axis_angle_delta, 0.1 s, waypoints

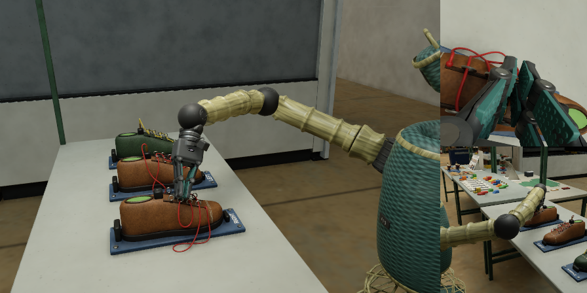R 817 48 951, 15 65 -75, 91 20 35, 6. Camera 767 969 1426, -6 -94 -35, -100 7 -1

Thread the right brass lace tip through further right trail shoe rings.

position: 0.2 -0.3 0.3; rotation: -0.92 -0.10 -0.38 2.7; gripper: 0.0
